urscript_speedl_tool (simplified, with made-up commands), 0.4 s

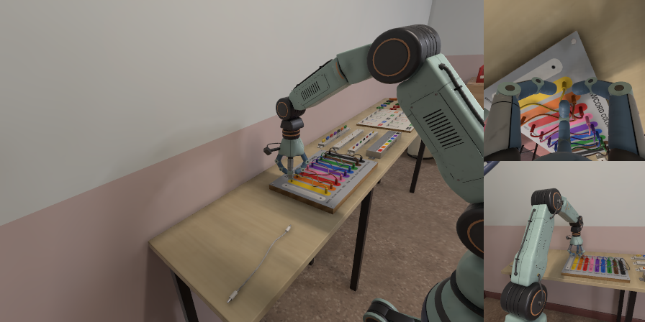R 142 446 795, 0 100 -1, 24 1 97, 27, tips 0 -21 133, 19 11 132, -19 11 133. Base. Camera 495, -4 42 91, 100 9 0

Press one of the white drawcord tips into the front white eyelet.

speedl(in_tool([0.001, -0.087, -0.078, -0.13, -0.08, -1.26]), a=5)
rq_move(208)
set_thumb([0.000, 0.000, 0.000])
set_index([0.000, 0.000, 0.000])
set_middle([0.000, 0.000, 0.000])
set_base([0.000, 0.000, 0.000])
